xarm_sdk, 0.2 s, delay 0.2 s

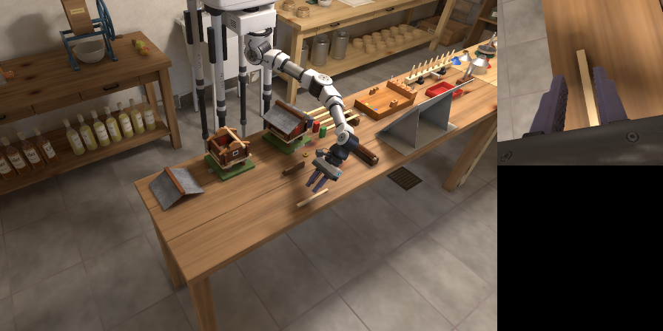R 906 -183 905, 0 -66 -75, -100 0 0, 28. Base. Camera 1518 -877 1873, -61 39 -69, 54 84 0
arm.set_servo_cartesian([906.1, -182.9, 904.7, -179.6, -41.0, -90.4])
arm.set_gripper_position(214)
base.move(0.0, 0.0, 0.0)

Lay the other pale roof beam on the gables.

arm.set_servo_cartesian([905.8, -193.0, 849.8, -179.6, -41.0, -90.1])
base.move(0.0, -0.2, 0.0)
